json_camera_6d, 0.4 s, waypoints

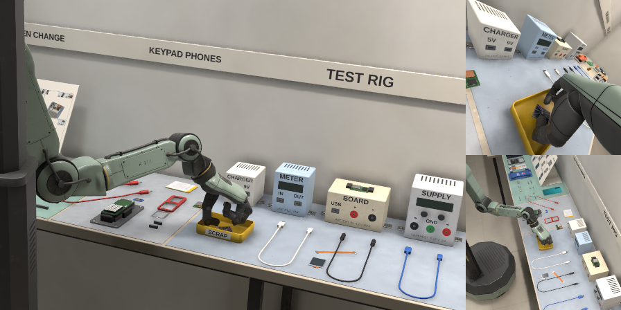R -18 188 1807, -6 94 34, 98 -1 20, 18, tips 22 30 129, 23 81 130, 8 54 76, -14 51 67. Camera 746, 7 -95 -30
{"arm": {"position": [-0.018, 0.188, 1.807], "rotation": [-0.195, -0.344, 0.918, 0.979, -0.008, 0.205], "gripper": 0.018, "thumb": [0.022, 0.030, 0.129], "index": [0.023, 0.081, 0.130], "middle": [0.008, 0.054, 0.076], "ring": [-0.014, 0.051, 0.067]}}

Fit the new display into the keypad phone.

{"arm": {"position": [0.006, 0.145, 1.775], "rotation": [-0.136, -0.520, 0.843, 0.991, -0.060, 0.123], "gripper": 0.020, "thumb": [0.022, 0.029, 0.129], "index": [0.023, 0.084, 0.130], "middle": [0.008, 0.052, 0.088], "ring": [-0.014, 0.049, 0.078]}}
